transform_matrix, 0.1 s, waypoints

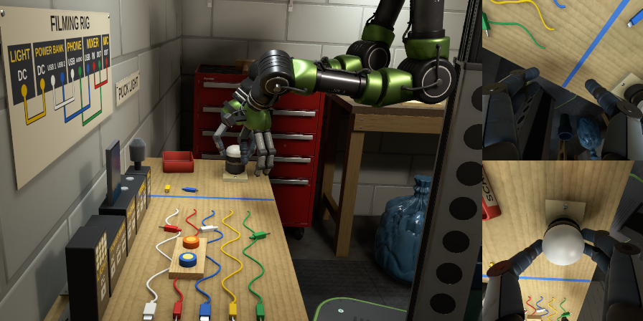R 487 128 872, 0 0 -100, -86 -51 0, 48, tips 0 -33 145, 12 33 147, -12 32 147. L 379 309 907, 0 0 -100, 73 -68 0, 66, tips 0 42 146, 12 -41 147, -12 -41 147. Camera 89 1283 1232, 30 -91 -30, -94 -33 5
right matrix: 0.510 -0.860 0.000 0.487 -0.860 -0.510 0.000 0.128 0.000 0.000 -1.000 0.872; gripper: 0.048; thumb: 0.000 -0.033 0.145; index: 0.012 0.033 0.147; middle: -0.012 0.032 0.147
left matrix: 0.683 0.731 0.001 0.379 0.731 -0.683 -0.001 0.309 0.000 0.001 -1.000 0.907; gripper: 0.066; thumb: 0.000 0.042 0.146; index: 0.012 -0.041 0.147; middle: -0.012 -0.041 0.147

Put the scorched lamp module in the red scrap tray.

right matrix: 0.510 -0.860 0.001 0.487 -0.860 -0.510 0.004 0.126 -0.003 -0.003 -1.000 0.881; gripper: 0.033; thumb: 0.000 -0.006 0.136; index: 0.012 0.012 0.141; middle: -0.012 0.010 0.141
left matrix: 0.688 0.725 -0.006 0.388 0.725 -0.688 -0.001 0.294 -0.005 -0.003 -1.000 0.907; gripper: 0.049; thumb: 0.000 0.033 0.146; index: 0.012 -0.031 0.147; middle: -0.012 -0.031 0.147
